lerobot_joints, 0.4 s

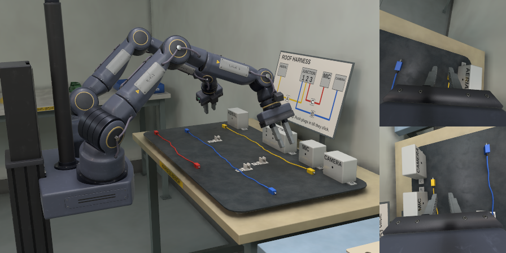R joints -29 62 -50 61 -3 57 95, 658 -258 100, 20 -41 -89, -98 -3 -21, 28. L joints 3 48 5 71 113 -63 -48, 639 351 94, 23 54 -81, 94 9 33, 28. Torso joints 526. Base. Camera -173 -1608 572, 33 91 -25, 94 -35 -3
{"right_j1.pos": -28.9, "right_j2.pos": 61.5, "right_j3.pos": -49.6, "right_j4.pos": 61.4, "right_j5.pos": -3.5, "right_j6.pos": 56.6, "right_j7.pos": 94.7, "right_grip.pos": 25, "left_j1.pos": 3.1, "left_j2.pos": 48.0, "left_j3.pos": 5.0, "left_j4.pos": 70.8, "left_j5.pos": 113.1, "left_j6.pos": -63.2, "left_j7.pos": -47.8, "left_grip.pos": 25, "t1.pos": 526.2, "forward.pos": 0.0, "left.pos": 0.0, "turn_left.pos": 0.0}

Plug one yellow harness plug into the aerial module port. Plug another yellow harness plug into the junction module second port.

{"right_j1.pos": -24.6, "right_j2.pos": 71.1, "right_j3.pos": -52.4, "right_j4.pos": 50.9, "right_j5.pos": -5.7, "right_j6.pos": 58.2, "right_j7.pos": 98.4, "right_grip.pos": 25, "left_j1.pos": 2.1, "left_j2.pos": 61.2, "left_j3.pos": 6.3, "left_j4.pos": 50.6, "left_j5.pos": 115.0, "left_j6.pos": -71.6, "left_j7.pos": -61.5, "left_grip.pos": 25, "t1.pos": 526.2, "forward.pos": 0.0, "left.pos": 0.1, "turn_left.pos": 0.0}
